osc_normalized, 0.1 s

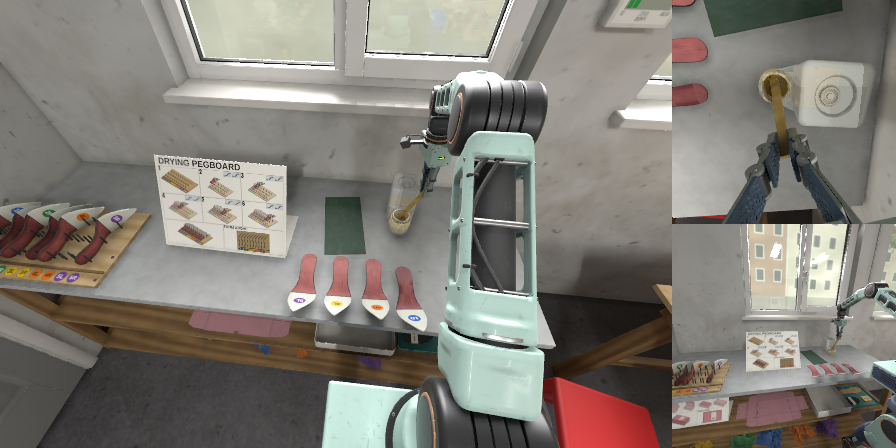R 673 -72 185, 2 -8 -100, 98 19 0, 13. Base. Head 6 49. Camera -2 143 762, 66 7 -75, 10 -99 0

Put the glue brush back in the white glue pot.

[0.001, 0.016, 0.061, -0.065, -0.014, 0.006, 0.87, 0.000, 0.000, 0.000, 0.000, 0.000]
